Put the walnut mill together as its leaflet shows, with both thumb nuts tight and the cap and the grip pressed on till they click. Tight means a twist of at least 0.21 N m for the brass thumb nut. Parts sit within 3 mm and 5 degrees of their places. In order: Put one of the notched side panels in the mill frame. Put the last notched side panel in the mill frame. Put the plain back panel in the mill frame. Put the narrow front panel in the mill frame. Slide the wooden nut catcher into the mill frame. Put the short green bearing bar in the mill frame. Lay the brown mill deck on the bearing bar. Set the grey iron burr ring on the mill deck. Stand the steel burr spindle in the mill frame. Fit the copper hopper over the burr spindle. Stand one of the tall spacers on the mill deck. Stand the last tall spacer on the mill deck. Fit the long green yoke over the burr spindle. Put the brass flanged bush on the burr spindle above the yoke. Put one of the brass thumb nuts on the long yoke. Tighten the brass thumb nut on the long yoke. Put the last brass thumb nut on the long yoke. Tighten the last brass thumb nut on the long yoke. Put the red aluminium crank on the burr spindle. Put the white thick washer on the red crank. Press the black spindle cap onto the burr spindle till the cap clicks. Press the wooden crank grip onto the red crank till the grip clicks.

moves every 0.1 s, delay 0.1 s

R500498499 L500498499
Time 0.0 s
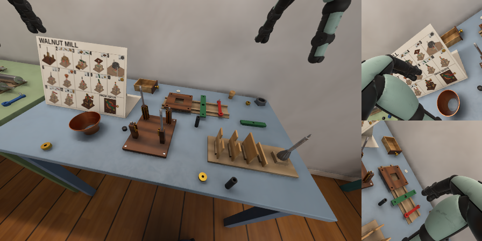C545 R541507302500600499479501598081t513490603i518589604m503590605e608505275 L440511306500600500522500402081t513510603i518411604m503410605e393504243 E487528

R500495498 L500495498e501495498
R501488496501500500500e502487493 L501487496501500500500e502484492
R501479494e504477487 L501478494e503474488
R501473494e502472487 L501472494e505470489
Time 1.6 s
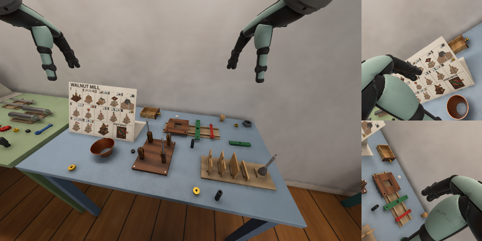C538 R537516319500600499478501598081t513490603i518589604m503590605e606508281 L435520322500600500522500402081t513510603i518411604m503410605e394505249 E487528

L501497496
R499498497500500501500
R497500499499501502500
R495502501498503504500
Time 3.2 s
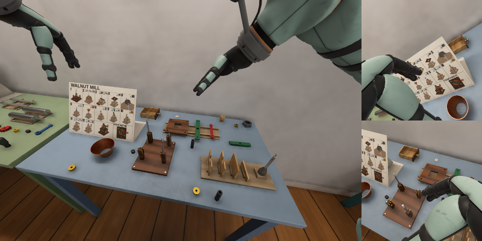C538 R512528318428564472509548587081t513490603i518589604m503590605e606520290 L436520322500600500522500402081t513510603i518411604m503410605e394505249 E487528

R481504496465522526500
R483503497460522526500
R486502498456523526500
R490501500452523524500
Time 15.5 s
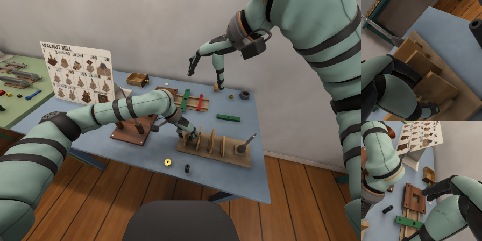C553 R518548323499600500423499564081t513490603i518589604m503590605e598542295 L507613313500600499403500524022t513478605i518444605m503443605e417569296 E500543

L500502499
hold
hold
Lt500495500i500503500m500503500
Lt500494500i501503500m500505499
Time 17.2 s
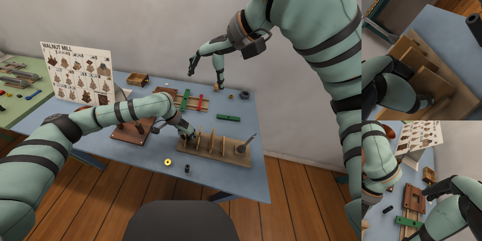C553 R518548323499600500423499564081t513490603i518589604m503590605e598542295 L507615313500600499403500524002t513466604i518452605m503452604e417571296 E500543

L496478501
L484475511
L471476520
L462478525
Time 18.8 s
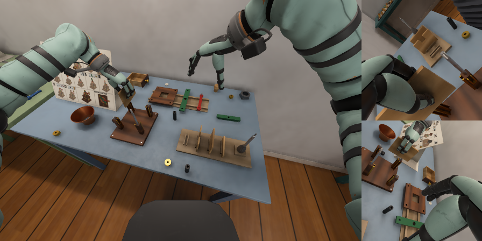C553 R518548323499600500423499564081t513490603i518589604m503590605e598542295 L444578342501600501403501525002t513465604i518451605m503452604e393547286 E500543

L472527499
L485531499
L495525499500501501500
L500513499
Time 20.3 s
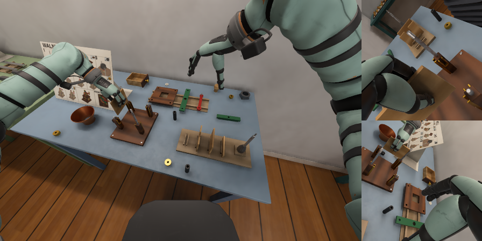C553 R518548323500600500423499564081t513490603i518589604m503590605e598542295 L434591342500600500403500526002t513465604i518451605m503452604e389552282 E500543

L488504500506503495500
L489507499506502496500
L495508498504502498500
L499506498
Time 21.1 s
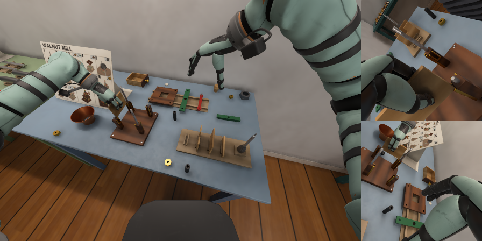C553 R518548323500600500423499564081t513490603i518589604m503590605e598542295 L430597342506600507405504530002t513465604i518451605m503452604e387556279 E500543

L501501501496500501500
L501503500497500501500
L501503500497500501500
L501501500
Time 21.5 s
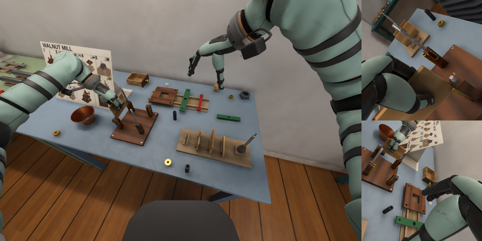C553 R518548323500600500423499564081t513490603i518589604m503590605e598542295 L430598342505600501404504529001t513465604i518451605m503452604e389557281 E500543

hold
hold
L501509498
L501520498
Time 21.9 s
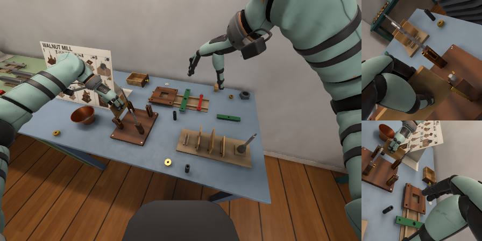C553 R518548323500600500423499564081t513490603i518589604m503590605e598542295 L430599343504600500405504529001t513465604i518451605m503452604e390557282 E500543

L501525499501500501500e504511502
L501525499
L501521499
L501516498
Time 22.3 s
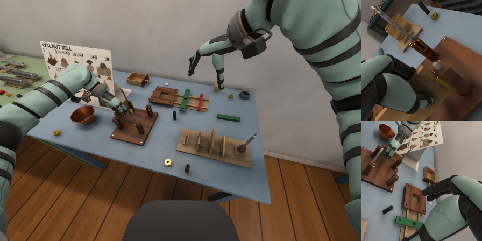C553 R518548323500600500423499564081t513490603i518589604m503590605e598541295 L430610342504600500405504529001t513465604i518451605m503452604e391561282 E500543

L501508498
hold
hold
hold
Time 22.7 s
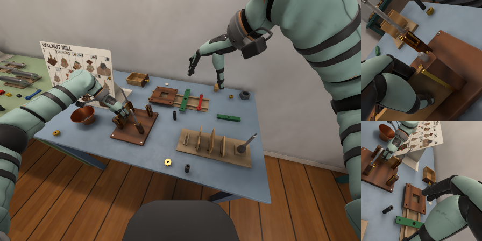C553 R518548323500600500423499564081t513490603i518589604m503590605e599541295 L430614342504600500404503529001t513466604i518451605m503452604e391564281 E500543

Lt499498499i500502499m500502499
Lt499500500i500500501m500501500
Lt500501500i500499500m500499500
Lt500501500i500498500m500498500
Lt500502500i500497500m500497500
Lt500503500i500497500m500497500
Lt500504500i500497500m500497500
Lt500506500
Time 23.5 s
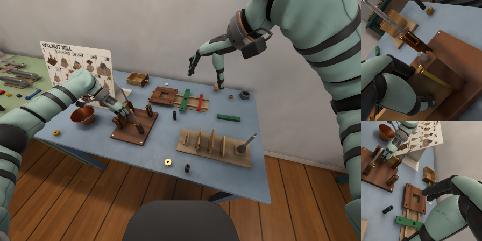C553 R518548323500600500423499564081t513490603i518589604m503590605e598541295 L430614342504600500404503529008t513469604i518448605m503449604e391564281 E500543

Lm500499501
Lt500504500m500499501
hold
hold
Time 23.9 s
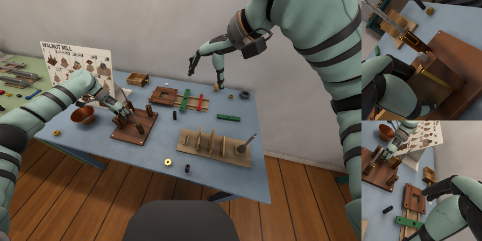C553 R518548323500600500423499564081t513490603i518589604m503590605e598541295 L430614342504600500404503529015t513474604i518446605m503447605e391564281 E500543

R510499496500496500500 L501487499t500503500i499497500m500497500
R521498494500491500500 L501473499
R531498491500488500500 L503460498
R536498490500486500500 L508453496
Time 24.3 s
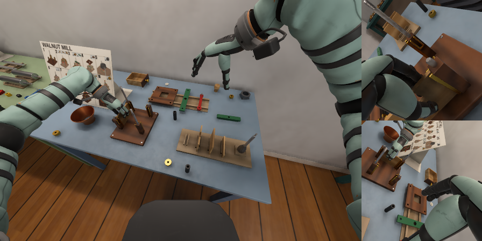C553 R523547322499600500419499559081t513490603i518589604m503590605e602543292 L430609342504600500404503529020t512477604i518444605m503445605e391561281 E500543

R533499491499487499500 L524463491
R525499493499490499500e511508490 L541478486499499500500
R513498496500494499500 L548490484
L551496484500499500500
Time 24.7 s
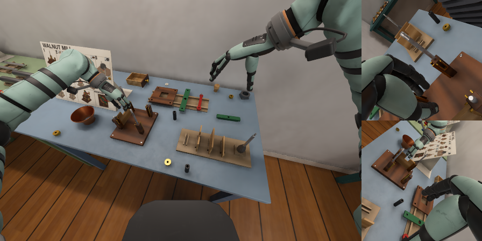C553 R536548319499600500410499543081t513490603i518589604m503590605e611547286 L440594339503600500404503529022t512478604i517443605m503444605e389555282 E500543

L552498483500499500500
L552498482500499500500
L552499482500499500500e517503514
L553498482e521501516
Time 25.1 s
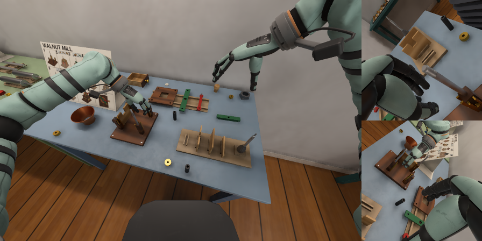C553 R537548319500600500409500541081t513490603i518589604m503590605e611547285 L463594332502600500404501527022t512478604i517443605m503444605e394557286 E500543

L553498482500499500500
R500499499 L552498482
L552499482500499500500
L552499482
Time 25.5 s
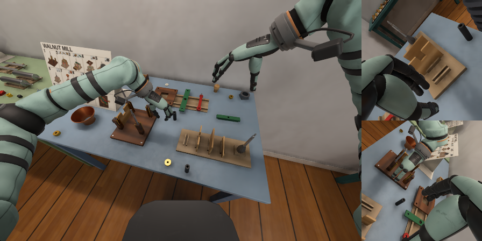C553 R537548319500600500409500541081t513490603i518589604m503590605e611547286 L485593325501600500403501526022t512478604i517443605m503444605e404557293 E500543

L552498482500499499500
L552499483500499499500
L550504483500499500500
L544509484
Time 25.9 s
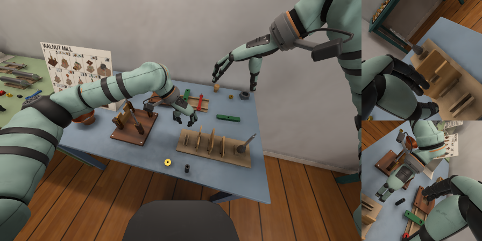C553 R537548319500600500409500541081t513490603i518589604m503590605e611547286 L508593318500600500403500525022t512478604i517443605m503444605e419557300 E500543

L529516489
L513519495
L503512498
hold
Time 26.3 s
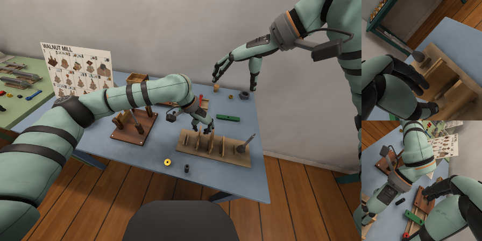C553 R537548319500600500409500541081t513490603i518589604m503590605e610547286 L521600313499600499403500524022t512478604i517443605m503444605e429561302 E500543

L499500499
hold
hold
hold
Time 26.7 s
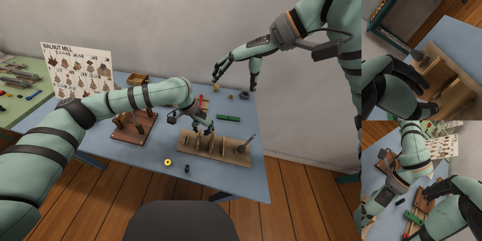C553 R537548319500600500409500541081t513490603i518589604m503590605e611547286 L522601313500600500403500524022t512478604i517443605m503444605e430562302 E500543

hold
L498498499500499500500
hold
hold
L499499499
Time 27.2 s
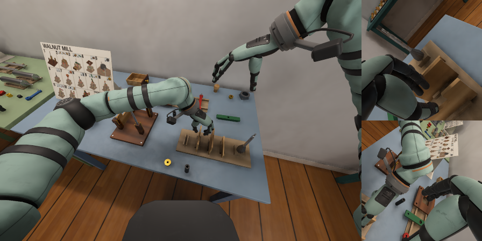C553 R537548319500600500409500541081t513490603i518589604m503590605e611547286 L521601313500600499403500523022t512478604i517443605m503444605e429562302 E500543

hold
L499503499
L498512498
L498519498
L499521499
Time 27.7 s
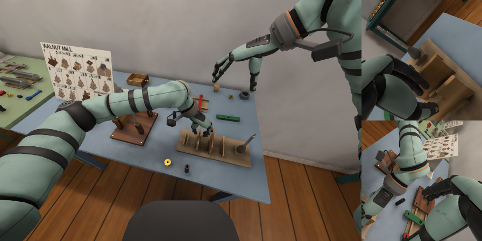C553 R537548319500600500409500541081t513490603i518589604m503590605e611547286 L521605313500600499403500524022t512478604i517443605m503444605e429564302 E500543

L499521499
L499520499
L499514499
L499505499
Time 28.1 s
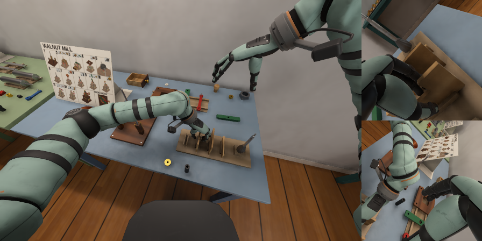C553 R537548319500600500409500541081t513490603i518589604m503590605e611547285 L521615313500600499403500523022t512478604i517443605m503444605e429570300 E500543

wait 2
Lt501496500i501503500m500503500
Lt500496500m500504499
Lt500496500m500504499
Lt500495500i500503500m500504499
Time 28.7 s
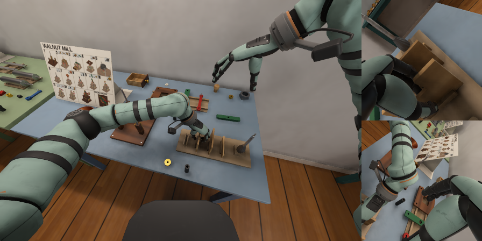C553 R537548319500600500409500541081t513490603i518589604m503590605e611547286 L521616313500600499403500523017t513475604i518445605m503446605e430571299 E500543

Lt501494500i500503500m500504499
Lt501494500i500503500m500504500
Lt501493499i500504499m500504499
Lt501492498i500504499m501504499
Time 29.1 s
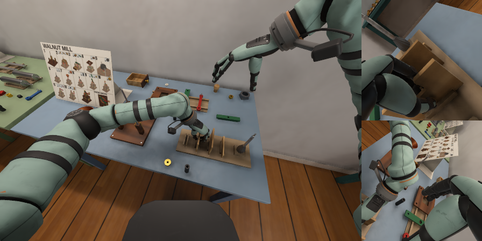C553 R537548319500600500409500541081t513490603i518589604m503590605e611547286 L521616313500600499403500523008t513470605i518448605m503450604e430571299 E500543

Lt501492498i500504499m501505498
Lt501490497i500504499
Lm500505498
Lt500490496m500506497
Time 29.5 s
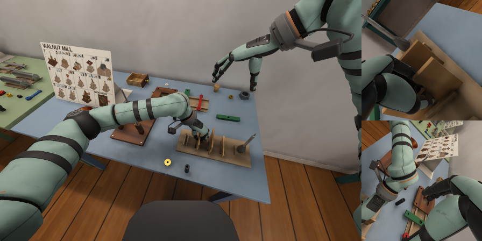C553 R537548319500600500409500541081t513490603i518589604m503590605e611547285 L521616313500600499403500523002t514466604i518451604m504452604e430571299 E500543

L500497498t500489496
L499489498
L496480500t499489495
L483476506500501500500
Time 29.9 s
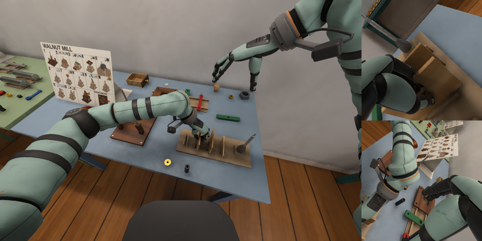C553 R537548319500600500409500541081t513490603i518589604m503590605e611547285 L521613313500600500403500524002t513466604i519451605m503452604e429570300 E500543

L468476513
L458479516
L454482518
L454483518
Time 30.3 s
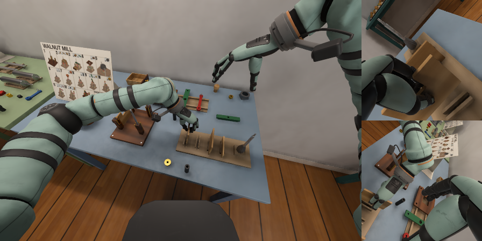C553 R537548319500600500409500541081t513490603i518589604m503590605e611547285 L506603319500600500403500524001t514465604i519451605m503452603e420564299 E500543

L454482518
L454482518500501500500
L454482518
L454482518
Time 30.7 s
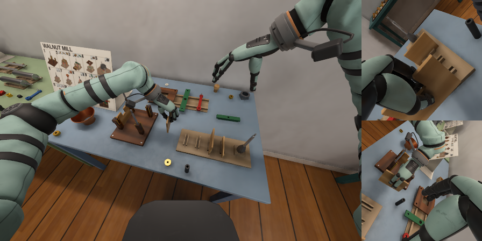C553 R537548319500600500409500541081t513490603i518589604m503590605e611547285 L487596327501600500403501525001t514465603i519451605m503452603e407559294 E500543

L454483518
L455483518
L459486516
L471498511500501501500
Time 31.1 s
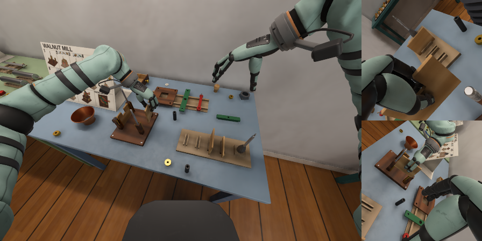C553 R537548319500600500409500541081t513490603i518589604m503590605e611547285 L467589336501600500403501525001t514465603i519451605m503452603e398554290 E500543

L485508505
L495507501
hold
hold
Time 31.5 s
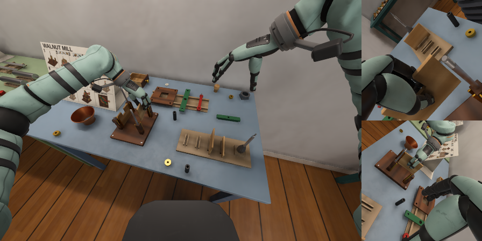C553 R537548319500600500409500541081t513490603i518589604m503590605e611547285 L461591338500600500403500526001t514465603i519451605m503452603e397554288 E500543

hold
L500499499
hold
L501499499
hold
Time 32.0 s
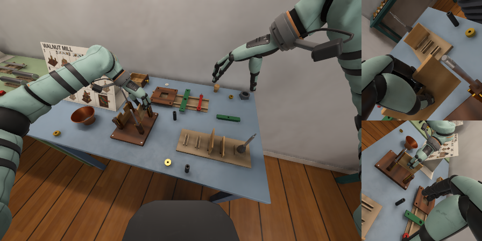C553 R537548319500600500409500541081t513490603i518589604m503590605e611547285 L461592338500600500403500526001t514465603i519451605m503452603e397554289 E500543

hold
hold
L496500500497503499500
L492501502493506498500
L492503504491507498500
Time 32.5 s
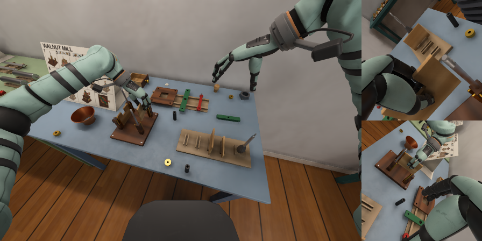C553 R537548319500600500409500541081t513490603i518589604m503590605e611547286 L461592338501600498404501528001t514465603i519451605m503452603e397554289 E500543

L494506503492506498500
L497506501495503499500
L499506499
L500504499501500501500
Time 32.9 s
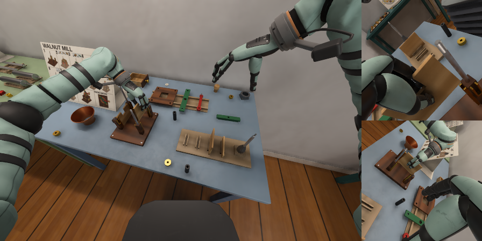C553 R537548319500600500409500541081t513490603i518589604m503590605e611547285 L458595339503599486407508535001t514465603i519451605m503452603e402555292 E500543

L500502500
L500502499502500500500
L500502498504500499500
L500502497504500499500
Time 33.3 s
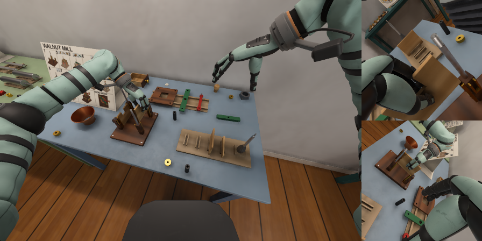C553 R537548319500600500409500541081t513490603i518589604m503590605e611547285 L458597340502599488407507535001t514465603i519451605m503452603e402557292 E500543

L499502497504500499500
L499502497503500499500
L500503497502500499500
L500502498
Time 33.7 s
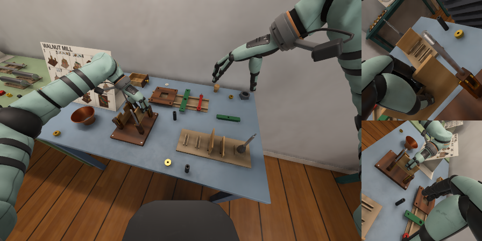C553 R537548319500600500409500541081t513490603i518589604m503590605e611547285 L458598339504600494407506536001t514465603i519451605m503452603e400558290 E500543

hold
hold
hold
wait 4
L500508499
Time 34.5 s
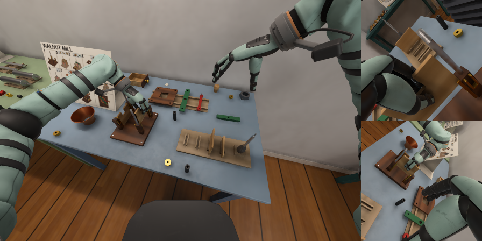C553 R537548319500600500409500541081t513490603i518589604m503590605e611547285 L458599339504600494407506536001t514465603i519451605m503452603e399559290 E500543

L500519499501500499500
L500525499
L499526499
L500521499
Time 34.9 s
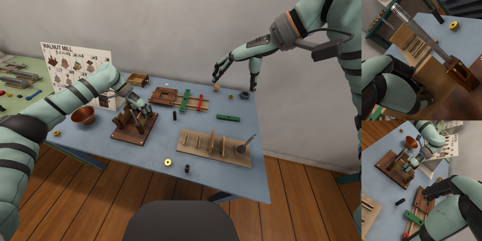C553 R537548319500600500409500541081t513490603i518589604m503590605e611547285 L458608339505600495407507536001t513465603i519451605m503452603e400564289 E500543

L500516498
L500508498
hold
hold
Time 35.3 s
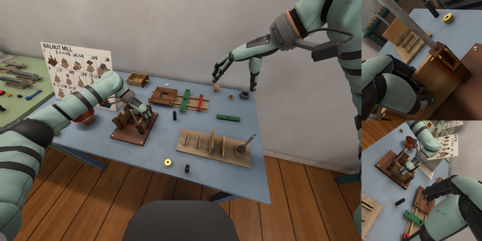C553 R537548319500600500409500541081t513490603i518589604m503590605e611547285 L458615339505600495407507536001t513465603i519451605m503452603e401568288 E500543

Lt499492497i500503499m500504498
Lt500497499i500501500m500501499
L500499499t500501500i500499500m500499500
Lt500501500i500499500m500499500
Lt500502500i500498500m500498500
Lt500502500i500497500m500498500
Lt500503500i500497500m500497500
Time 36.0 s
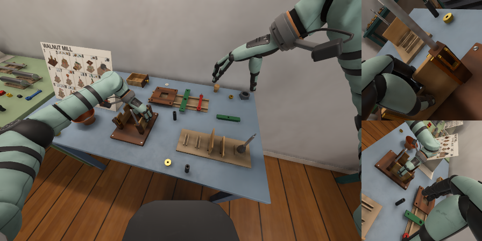C553 R537548319500600500409500541081t513490603i518589604m503590605e611547285 L458615339505600495407507536005t514467604i519449605m503451603e401568288 E500543

Lt500505500i500498500
Lt499505500m500498501
Lt499505500i499500500
Lm500498501
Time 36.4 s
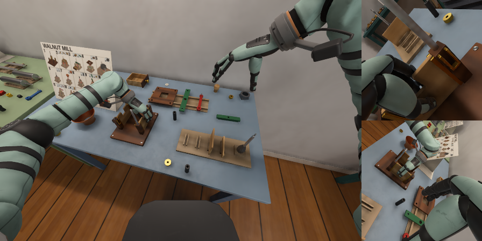C553 R537548319500600500409500541081t513490603i518589604m503590605e611547285 L458615339505600495407507536011t513471604i519446605m503448603e401568288 E500543

Lt500502501m500499501
Lm500499501
hold
hold
R500487499 L500487499t500503500i500497501m500497500
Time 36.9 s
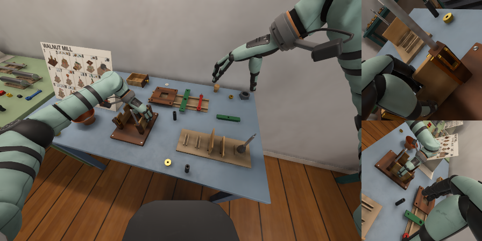C553 R537548319500600500409500541081t513490603i518589604m503590605e611547285 L458615339505600495407507536016t513475605i518446605m503446605e401568288 E500543

R500474499 L501474498e497485504
R500470498 L504464496i500497500e497479505
R500472498 L510460494
R500482498 L526471488500499500500
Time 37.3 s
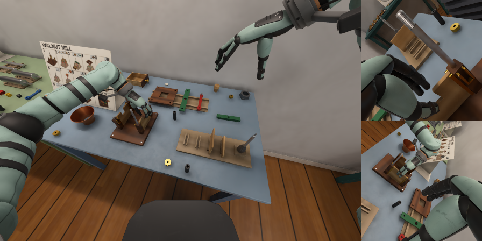C553 R537538318500600500409500541081t513490603i518589604m503590605e610540286 L459603338505600496407506536022t513478605i518444605m503443605e399562289 E500543

L541487482500498501500
L548495479501497501500
L549495479
L548494479501498500500
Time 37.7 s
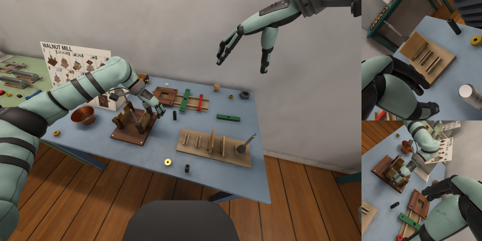C553 R537535318500600500409500541081t513490603i518589604m503590605e609537287 L477597331504600497406504533022t513478605i518443605m503443605e402559291 E500543

L548495478501497500500
L548495478501497500500
L548495478501498500500
L548495479501498500500
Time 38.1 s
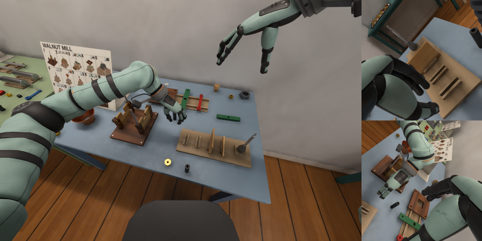C553 R537535318500600500409500541081t513490603i518589604m503590605e609537287 L498596322502600498404503529022t513478605i518443605m503443605e411559296 E500543

L548494479501498500500
L548495478501498501500
L547496478501497501500
L544500480501497500500
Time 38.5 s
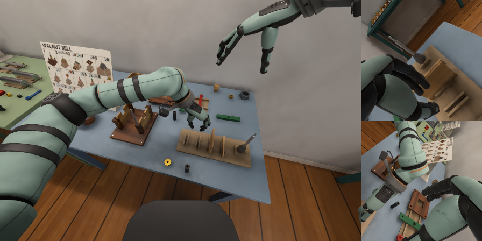C553 R537535318500600500409500541081t513490603i518589604m503590605e609537287 L517594314501600499404501527022t513478605i518443605m503443605e426558302 E500543

L540507482501498500500
L526514488
L511517494
L501512498
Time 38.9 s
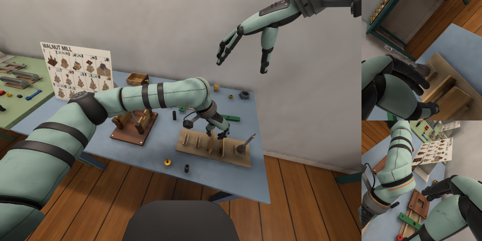C553 R537535318500600500409500541081t513490603i518589604m503590605e609537287 L533598307499600500403500524022t513478605i518443605m503443605e440558304 E500543

R498498499 L499503499
hold
hold
L499507500
